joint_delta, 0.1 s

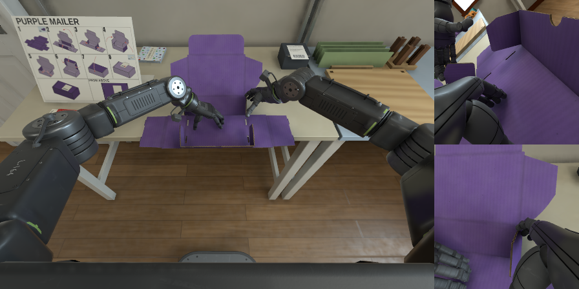R joints 65 41 -75 86 73 -47 68, 603 -95 906, -15 66 -73, 95 -11 -29, 81, tips 12 -31 89, 18 111 89, 3 111 90, -11 111 87, -26 106 69. L joints 68 23 -83 65 103 -54 -56, 574 36 833, 1 -1 -100, -9 100 -1, 81, tips 13 8 104, 18 -88 105, 3 -88 104, -10 -90 102, -24 -88 86. Torso joints 715. Base. Head 0 55. Camera 124 0 1374, 57 0 -82, 0 -100 0

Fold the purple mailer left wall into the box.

R480533496576422523564500t500500500i499499501m500499500r500500500l500500500 L499492494488496496499500t500500500i500500500m500500501l500500500 B500500500
